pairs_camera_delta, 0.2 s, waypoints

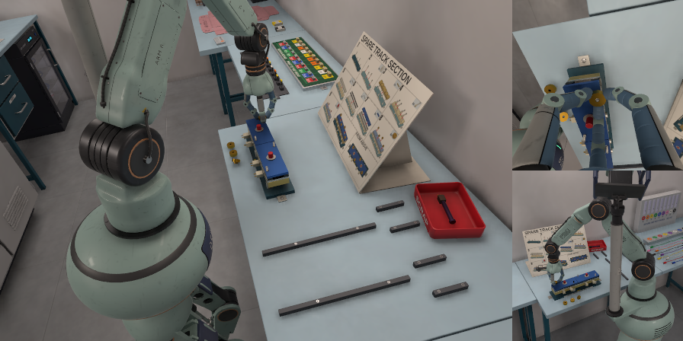R 19 -173 1139, 13 77 63, 88 20 -42, 19, tips 0 -17 146, 14 9 147, -15 10 146. Base. Camera 677, -13 -76 -63

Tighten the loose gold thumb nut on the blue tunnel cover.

position x=+0 y=+0 z=+0 rotation rx=+0.0 ry=+0.1 rz=+0.1 grip=+1 thumb thumb_x=+0 thumb_y=-2 thumb_z=+0 index index_x=+2 index_y=+1 index_z=+0 middle middle_x=-2 middle_y=+1 middle_z=+0 | base forward=+0 left=+0 turn_left=+0.0
